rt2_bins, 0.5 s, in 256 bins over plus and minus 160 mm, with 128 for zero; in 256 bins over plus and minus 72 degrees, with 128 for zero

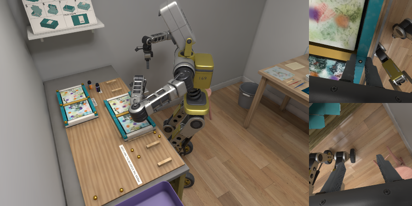R 329 -309 133, 0 0 -100, 17 -99 0, 66. L 320 125 61, 1 0 -100, -83 -56 -1, 20. Base. Camera 100 1150 944, 9 -77 -63, -99 -11 -1

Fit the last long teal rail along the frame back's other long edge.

0 128 128 128 128 128 128 102 128 128 127 128 128 128 175 128 128 128
